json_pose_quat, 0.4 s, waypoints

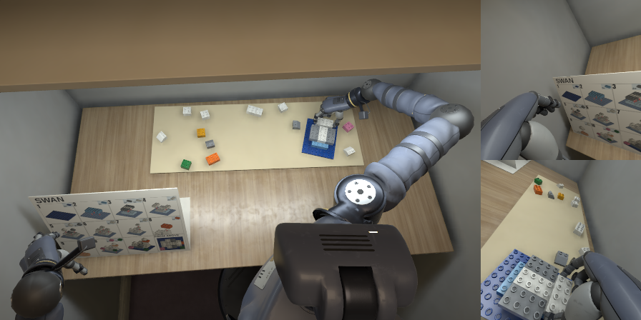R 295 -578 65, -10 15 -98, 88 48 -1, 38, tips 15 10 125, 15 83 125, 6 45 62, -10 42 56, -22 42 51. L 502 314 340, 0 0 -100, -100 0 0, 96, tips 15 12 123, 21 -106 124, 4 -106 125, -13 -107 122, -28 -104 102. Camera 167 85 1098, 24 -29 -93, -74 -68 2
{"right": {"position": [0.295, -0.578, 0.065], "rotation": [0.080, -0.507, -0.857, -0.041], "gripper": 0.038, "thumb": [0.015, 0.010, 0.125], "index": [0.015, 0.083, 0.125], "middle": [0.006, 0.045, 0.062], "ring": [-0.010, 0.042, 0.056], "little": [-0.022, 0.042, 0.051]}, "left": {"position": [0.502, 0.314, 0.340], "rotation": [0.000, 0.707, -0.707, 0.000], "gripper": 0.096, "thumb": [0.015, 0.012, 0.123], "index": [0.021, -0.106, 0.124], "middle": [0.004, -0.106, 0.125], "ring": [-0.013, -0.107, 0.122], "little": [-0.028, -0.104, 0.102]}}

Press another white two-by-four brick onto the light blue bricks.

{"right": {"position": [0.295, -0.579, 0.057], "gripper": 0.023, "thumb": [0.017, 0.042, 0.119], "index": [0.018, 0.053, 0.120], "ring": [-0.011, 0.043, 0.056]}, "left": {"position": [0.503, 0.313, 0.340]}}
